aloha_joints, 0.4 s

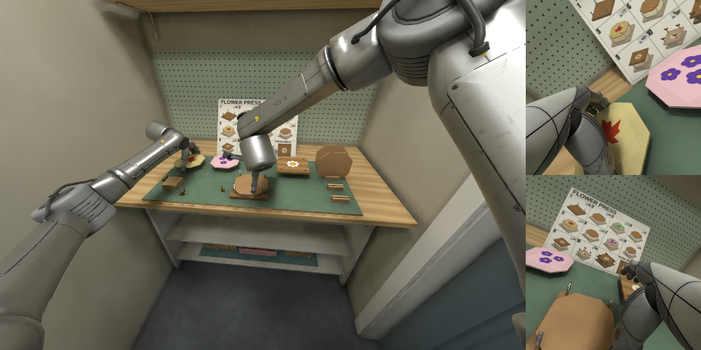R joints 129 25 -124 92 -108 51 -54, 686 23 94, 30 12 -95, 92 -31 25, 104, tips 6 -38 116, 25 140 114, 6 140 115, -11 140 111. L joints 65 44 -44 61 55 -59 21, 880 352 28, 9 -1 -100, -99 8 -10, 104, tips 7 23 127, 25 -123 128, 7 -123 129, -11 -126 123. Torso joints 516. Base. Head 1 34. Camera 142 2 455, 83 1 -56, 1 -100 0
[1.138, 0.774, -0.765, 1.067, 0.963, -1.037, 0.367, 1.00, 0.007, 0.023, 0.127, 0.025, -0.123, 0.128, 0.007, -0.123, 0.129, -0.011, -0.126, 0.123, 2.256, 0.445, -2.166, 1.603, -1.882, 0.882, -0.946, 1.00, 0.006, -0.038, 0.116, 0.025, 0.140, 0.114, 0.006, 0.140, 0.115, -0.011, 0.140, 0.111, 0.516, 0.000, 0.000, 0.000, 0.013, 0.591]

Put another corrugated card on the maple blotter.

[1.172, 0.817, -0.775, 1.245, 0.945, -1.158, 0.505, 1.00, 0.004, 0.017, 0.129, 0.025, -0.119, 0.131, 0.007, -0.121, 0.129, -0.011, -0.126, 0.123, 2.286, 0.485, -2.190, 1.794, -2.110, 1.054, -0.454, 1.00, 0.006, -0.038, 0.115, 0.025, 0.140, 0.114, 0.006, 0.140, 0.115, -0.011, 0.140, 0.111, 0.517, 0.000, 0.000, 0.000, 0.013, 0.591]
